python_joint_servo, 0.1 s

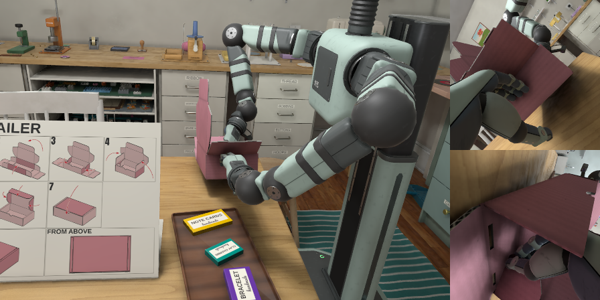R joints 97 31 20 127 -45 31 -167, 410 -52 765, 75 12 -65, -12 99 5, 0, tips 18 27 105, 17 38 104, 4 36 101, -10 36 99. L joints 104 65 28 111 -19 -38 -116, 378 159 813, 7 -60 -79, -10 79 -61, 62, tips 13 -2 104, 17 -75 105, 3 -79 105, -11 -81 102. Torso joints 658. Base. Camera 514 985 1271, -12 -90 -41, -99 10 6
right.servo_j([1.687, 0.534, 0.341, 2.210, -0.787, 0.536, -2.910])
right.gripper.move(0.000)
right.move_thumb(0.018, 0.027, 0.105)
right.move_index(0.017, 0.038, 0.104)
right.move_middle(0.004, 0.036, 0.101)
right.move_ring(-0.010, 0.036, 0.099)
left.servo_j([1.816, 1.129, 0.491, 1.942, -0.333, -0.662, -2.031])
left.gripper.move(0.062)
left.move_thumb(0.013, -0.002, 0.104)
left.move_index(0.017, -0.075, 0.105)
left.move_middle(0.003, -0.079, 0.105)
left.move_ring(-0.011, -0.081, 0.102)
torso.move(0.658)
base.move(0.000, 0.000, 0.000)

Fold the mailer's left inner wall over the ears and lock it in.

right.servo_j([1.637, 0.511, 0.355, 2.179, -0.791, 0.549, -2.921])
right.move_thumb(0.018, 0.063, 0.086)
right.move_index(0.015, 0.020, 0.094)
right.move_middle(0.004, 0.037, 0.100)
left.servo_j([1.846, 1.121, 0.468, 1.946, -0.299, -0.655, -2.045])
left.gripper.move(0.081)
left.move_index(0.019, -0.102, 0.097)
left.move_middle(0.003, -0.100, 0.103)
left.move_ring(-0.011, -0.078, 0.102)
torso.move(0.656)
